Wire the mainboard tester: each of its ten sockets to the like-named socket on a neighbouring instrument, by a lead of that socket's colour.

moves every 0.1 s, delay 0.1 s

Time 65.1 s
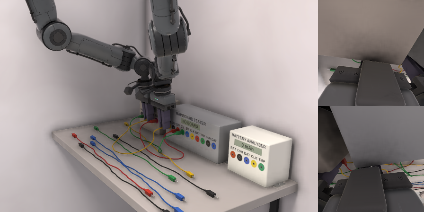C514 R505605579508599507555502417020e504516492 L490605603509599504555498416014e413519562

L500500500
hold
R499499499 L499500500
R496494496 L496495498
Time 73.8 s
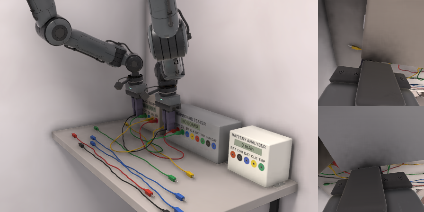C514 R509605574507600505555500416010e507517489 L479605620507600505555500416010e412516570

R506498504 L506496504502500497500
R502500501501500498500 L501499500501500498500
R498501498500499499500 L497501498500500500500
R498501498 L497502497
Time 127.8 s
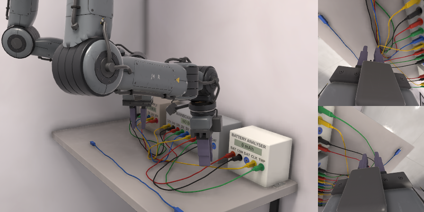C514 R527596471509600496457500410022e465523405 L476596553501600510600499497022e387522540

R475502466500532500500 L438501528500470501500
R475504467499531500500 L440502527500470501500e467485468
R478508471499527500500 L447507523501473500500
R482513477500522500500e481493492 L456512520501478500500
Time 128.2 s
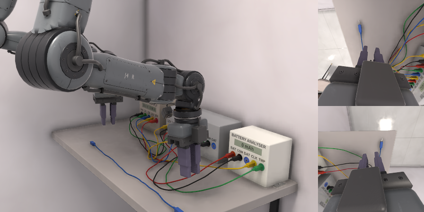C514 R516598457506600492421500439022e454518398 L449597565496600509591500541022e372515525

R487514483500513500500e485495496 L469515513500487500500
R492513489500504500500 L483516507500495500500
R496510495 L492512504
R498506498500500500500 L497506502
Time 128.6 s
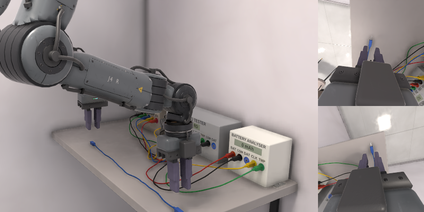C514 R512604452505600492414500449022e449517397 L440604569495600508585500552022e373514518

hold
hold
hold
R499508501 L501508499500499500500
R498516502 L502516497
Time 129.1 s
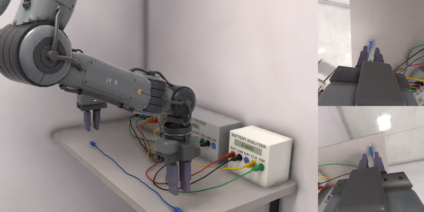C514 R511605451505600492414500449022e449517398 L440605569495600509585500552022e373515519

R498521503 L502522496
R499524503 L502524496
R500520501 L501520498
R500513500 L501513500
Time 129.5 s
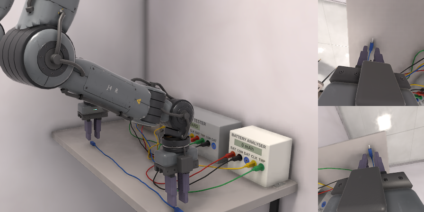C514 R511615452505600492414500449022e449519403 L440614568495600508585500553022e376517521

R500508500 L500508499
R500506500500500500478 L500506499500500500478
L500503500
hold
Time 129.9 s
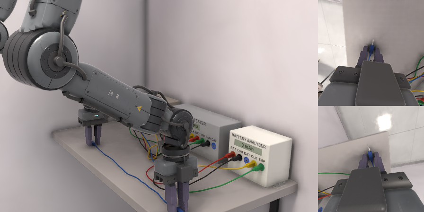C514 R511618452505600491414500449022e450519404 L441618568495600509585500553022e377517521

hold
hold
hold
R500499500 L500499500e498499503
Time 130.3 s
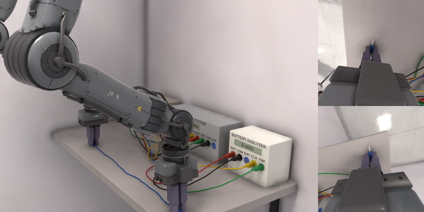C514 R511618452505600492414500449010e450519404 L440618568495600509585500553010e377517521

R499493501 L502493497
R497485504 L504484494
R497473508 L508470488
R499462512500499500500 L513459483
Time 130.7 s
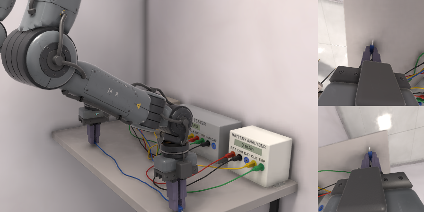C514 R510613454505600492414500449010e450518401 L442613566495599509585500553010e374515521

R507461520500494500500 L523455478
R517468527499487500500 L533458474500501500500
R525480527500479500500 L544468473500509500500
R526492523500473501500 L551481473499518501500
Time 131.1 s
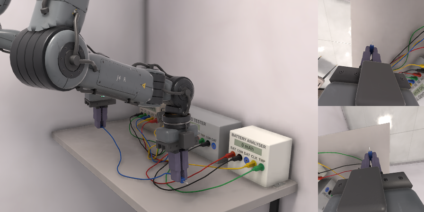C514 R516597464507599492426500433010e460520399 L456593554496599509588499548010e372516535

R523498521500471501500 L553491473499525501500
R525499520500470500500 L555497474500530500500
R525500520501470500500 L556500475500532499500
R524500521501470500500 L556500475499532500500
